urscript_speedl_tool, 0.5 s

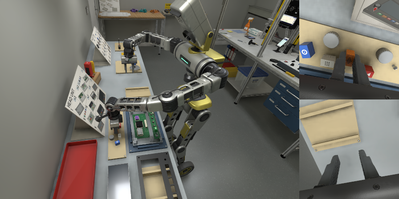R -121 612 1055, 0 100 0, -98 0 -18, 40. L -164 761 607, 0 100 0, -21 0 98, 15. Base. Camera 1645, 3 64 77, 100 -5 0

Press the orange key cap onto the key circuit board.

speedl(in_tool([0.000, 0.000, 0.000, 0.00, 0.00, 0.00]), a=5) # right
rq_move(163) # right
speedl(in_tool([-0.084, -0.004, -0.089, -0.01, 0.01, -0.22]), a=5) # left
rq_move(255) # left
set_base([0.000, 0.000, 0.000])
